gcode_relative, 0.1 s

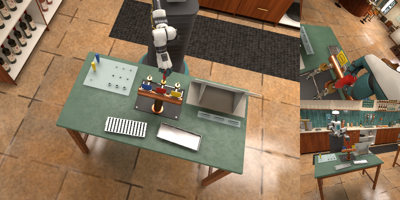R 649 -166 346, 3 3 -100, 97 26 4, 18, tips 13 29 124, 25 62 126, 6 63 125, -10 43 56, -22 42 51. Base. Camera 1432 -407 1552, -45 10 -89, 10 99 6

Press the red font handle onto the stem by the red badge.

G91 G1 X0.1 Y-0.1 Z-2.7 A0.0 B0.0 C0.0 S3.3
